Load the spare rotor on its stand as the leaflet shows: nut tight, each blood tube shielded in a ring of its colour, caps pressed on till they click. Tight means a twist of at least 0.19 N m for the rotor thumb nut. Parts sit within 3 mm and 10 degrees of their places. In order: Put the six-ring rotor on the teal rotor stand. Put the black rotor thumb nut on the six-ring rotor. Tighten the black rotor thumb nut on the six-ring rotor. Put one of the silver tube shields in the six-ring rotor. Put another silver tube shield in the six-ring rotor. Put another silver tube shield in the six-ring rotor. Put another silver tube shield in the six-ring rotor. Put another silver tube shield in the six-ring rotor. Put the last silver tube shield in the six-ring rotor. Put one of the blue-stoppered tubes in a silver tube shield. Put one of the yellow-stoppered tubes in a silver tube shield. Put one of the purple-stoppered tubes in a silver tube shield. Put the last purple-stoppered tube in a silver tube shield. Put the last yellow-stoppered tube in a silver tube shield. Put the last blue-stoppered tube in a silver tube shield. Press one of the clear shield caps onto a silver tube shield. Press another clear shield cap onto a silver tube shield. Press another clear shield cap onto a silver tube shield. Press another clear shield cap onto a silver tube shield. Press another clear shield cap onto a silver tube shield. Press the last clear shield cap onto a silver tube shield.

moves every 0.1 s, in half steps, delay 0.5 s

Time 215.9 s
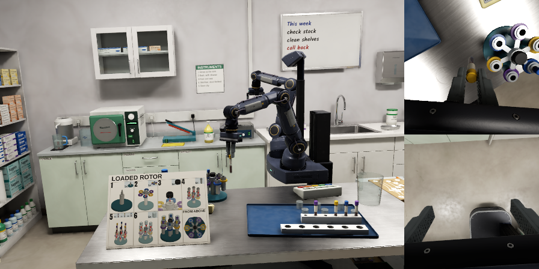C511 R602568905498596528600500507110e658531837 L529610665494600492422500563015e602538703

L442528528498510501500
L464544517501506502500
L485544507
L497534503
L503518500
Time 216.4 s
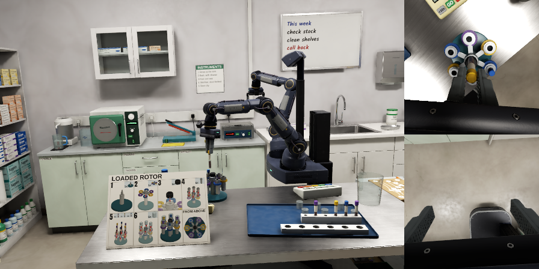C511 R602568905498596528600500507110e658531837 L502607678493600493433500574015e581551707

hold
hold
hold
hold
hold
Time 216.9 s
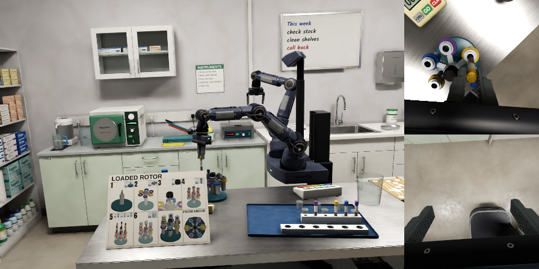C511 R602568905498596528600500507110e658531837 L493617683492600494437500577015e573559709

L504498499
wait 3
L502506499
L500514497
L500518497
L502520499
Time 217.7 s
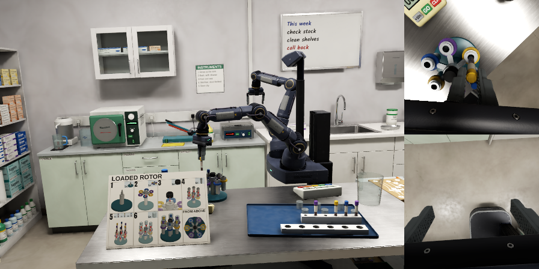C511 R602568905498596528600500507110e658531837 L494617682492599494437500577015e573558709

L503530500
L501540502
L501548502
L503550500
L503546500
L503540500
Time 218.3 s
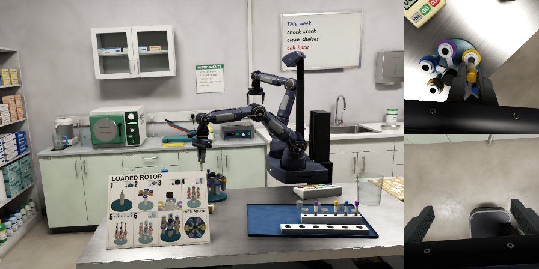C511 R602568905498596528600500507110e658531837 L493620682492599494437500577015e573559708

L503530500
L502520499
hold
L503502500
hold
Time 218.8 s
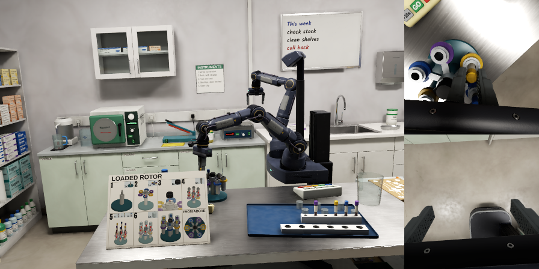C511 R602568905498596528600500507110e658531837 L493634682492599494437500577015e572560708

hold
L502498499
hold
hold
L503500500
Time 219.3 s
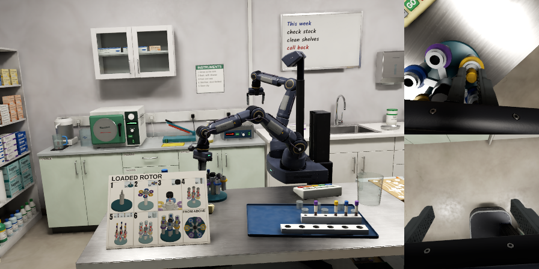C511 R602568906498596528600500507110e658531837 L493638682492599494437500577015e571562708

L503500500500500500515
hold
hold
hold
hold
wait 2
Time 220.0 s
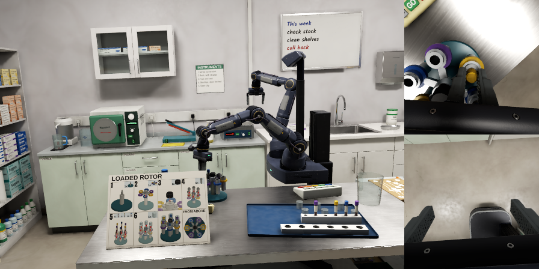C511 R602568906498596528600500507110e658531837 L493638682492599494437500577015e571562708

L503482500
L503464500
L510444494
L522430486500498500506
L545440470500496500500
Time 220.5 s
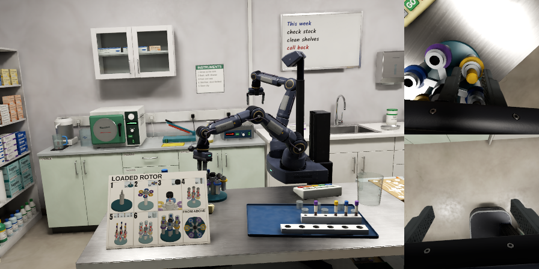C511 R602568905498596528600500507110e658531837 L493638682492600494437500577030e571562707

L569466455500494497500
L587488442500492497500
L590502440502492499500
L595506436502492499500
L593506437502492499500
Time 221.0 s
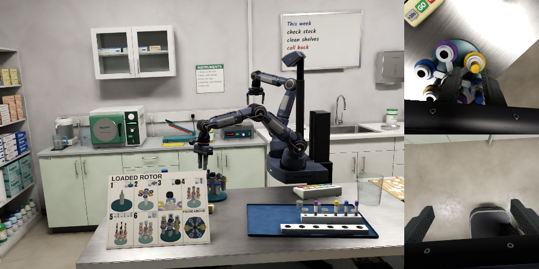C511 R602568906498596528600500507110e658531837 L495628680492599494436500577030e574558707

L592504438502490499500
L595504436503490497500
L595506436502492499500
L596506437500492497500
L595504439500490497500
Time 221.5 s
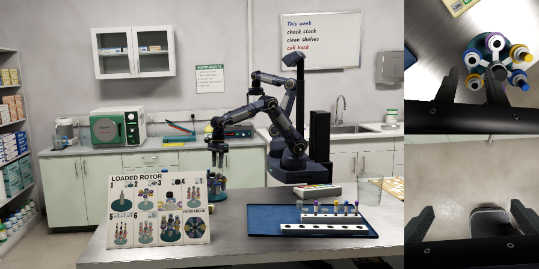C511 R602568905498596528600500507110e658531837 L517624665494600494431500572036e590547701

L593506437503490497500
L593506437502492499500
L595506436502492499500
L596504437502490499500
L595506439502490499500
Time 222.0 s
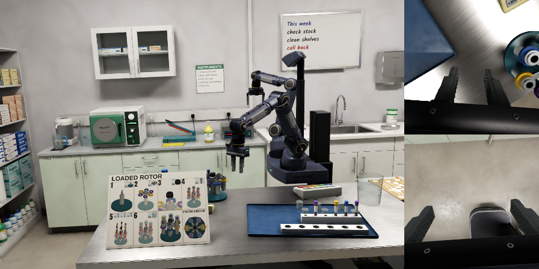C511 R602568905498596528600500507110e658531837 L541626648495600495425500567036e603542696

L592506438502492499500
L593506437502492499500
L595506436500490497500
L592506438500490497500
L593506437502492499500
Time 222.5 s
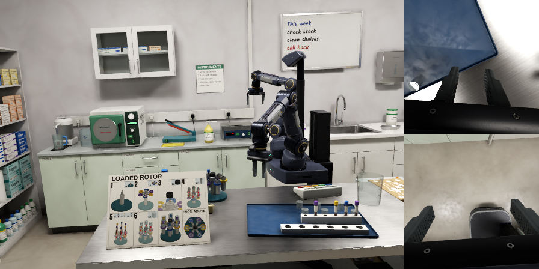C511 R602568905498596528600500507110e658531837 L566628631497600497420500560036e611541691

L593506437502492499500
L593506437502490499500
L589506441502492499500
L580512449502492499500
L562522461
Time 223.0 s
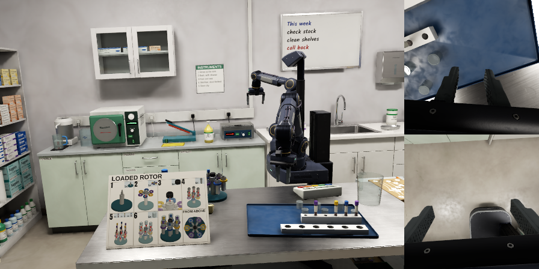C511 R602568905498596528600500507110e658531837 L591630614499600498415500553036e614544685

L539528475500496500500
L516528491
L504520499
hold
hold
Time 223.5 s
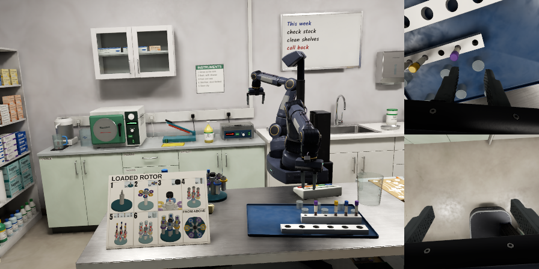C511 R602568905498596528600500507110e658531837 L614632597500600500411500546036e617553673

hold
hold
hold
L500498503
L498498504
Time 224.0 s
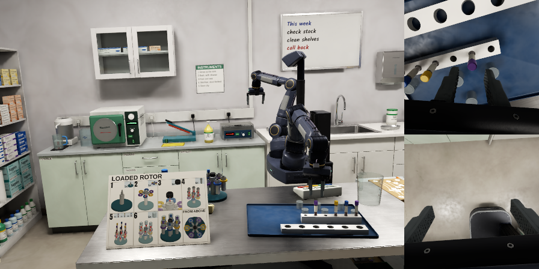C511 R602568905498596528600500507110e658531837 L620639593500600500411500545036e618558668

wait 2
L501512502
L501526502
L501536502
L501536502
L500532503
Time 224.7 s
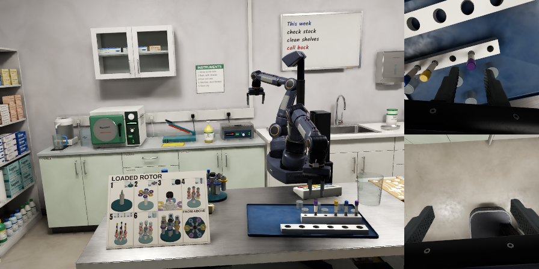C511 R602568905498596528600500507110e658531837 L619638594500600500411500545036e618558669

L500522503
L500510503
hold
hold
L501498502500500500476
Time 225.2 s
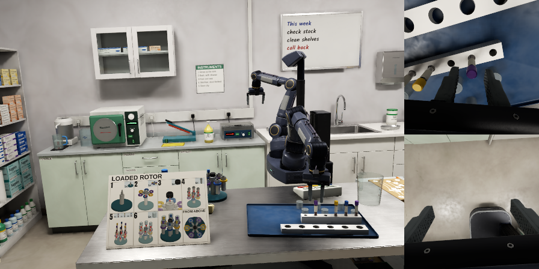C511 R602568905498596528600500507110e658531837 L619646594500600500411500545036e617560667

hold
hold
hold
hold
hold
L501498502500500500496
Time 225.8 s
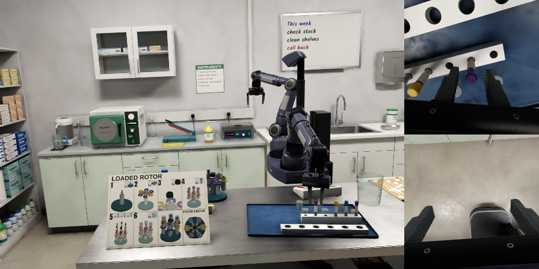C511 R602568905498596528600500507110e658531837 L619649594500600500411500545036e617561666

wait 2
L500478503
L500454503
L497428505
L492412512500502500500
L475416526500504500500
L455434546500508500500
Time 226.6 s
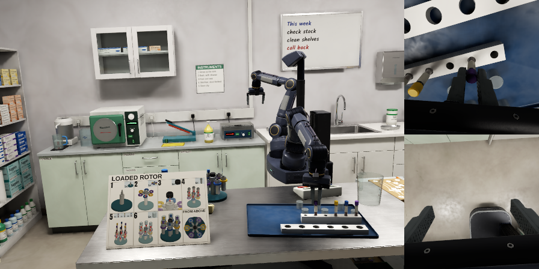C511 R602568905498596528600500507110e658531837 L619649594500600501411500545015e617561666

L438460563500510500500
L427476572500512500500
L424484574502514499500
L421484577500514500500
L421486577500514500500
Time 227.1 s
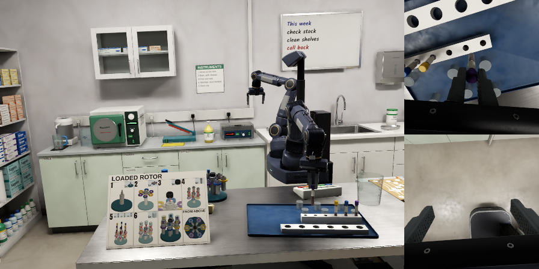C511 R602568905498596528600500507110e658531837 L616630597500600500412500547015e618553672

L422486576500514500500
L424486574501512502500
L424486574501512502500
L421486574502514499500
L423488573502514499500
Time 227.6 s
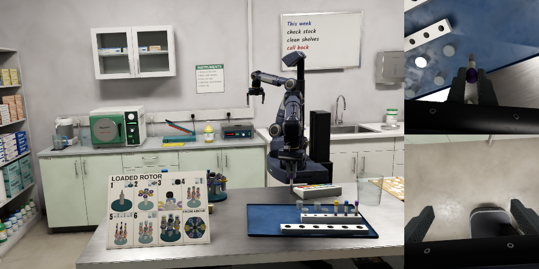C511 R602568905498596528600500507110e658531837 L596624617500600499418500557015e618542686

L422488576501514502500
L424486574501512502500
L422484576500512500500
L422486576500514500500
L424486574500514500500
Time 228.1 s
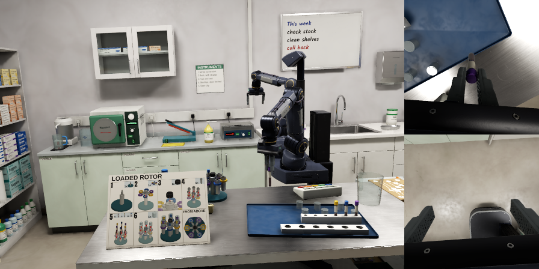C511 R602568905498596528600500507110e658531837 L577621635500600500425500566015e620537695

L424488574501514502500
L426488573501514502500
L423486573500512500500
L423486573500512500500
L422486576500514500500
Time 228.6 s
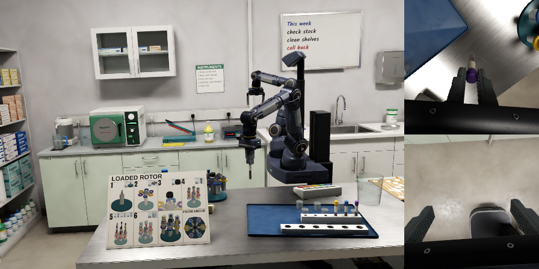C511 R602568905498596528600500507110e658531837 L554617657500600500434500575015e617536698

L426486573501514502500
L430490569501512502500
L444502555500510500500
L459514542500508500500
L478522524
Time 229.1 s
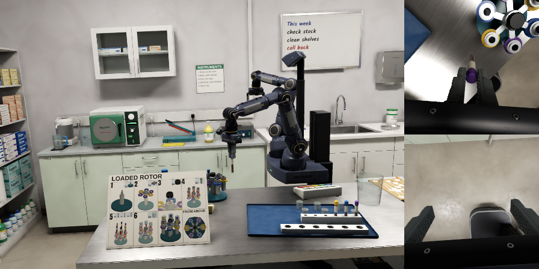C511 R602568905498596528600500507110e658531837 L533614677501600500444500583015e606538701

L492524509
L501516502
hold
hold
hold
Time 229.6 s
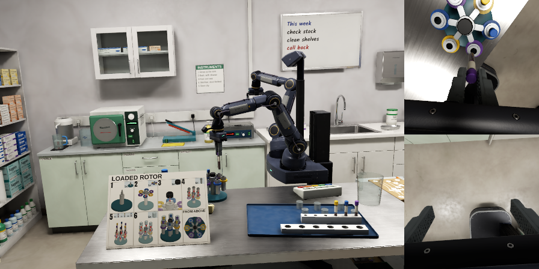C511 R602568906498596528600500507110e658531837 L517614692501600500452500588015e594542705

hold
hold
L506500498
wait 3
L502504499
L503512497
